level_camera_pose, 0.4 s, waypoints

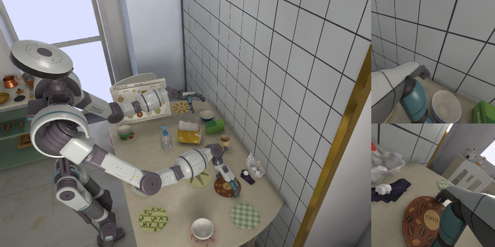R 194 1434 1123, 0 100 -3, 56 -2 -83, 119, tips 22 -32 142, 29 145 144, 7 145 144. L 49 1329 1811, 60 72 -35, -51 -1 -86, 119, tips 22 29 142, 29 -144 144, 6 -145 145. Base. Camera 1441, -3 64 77, 100 4 0
R548858531500600497556498417119t500500500i500500500m500500500 L512832703560572465449499414119t500500500i500500500m500500500 B500500500

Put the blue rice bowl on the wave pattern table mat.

R548860530498600499556500417119t500504502i499496502m500499502 L514834701560572464450499414119t500497503i501503503m500504503 B500500499
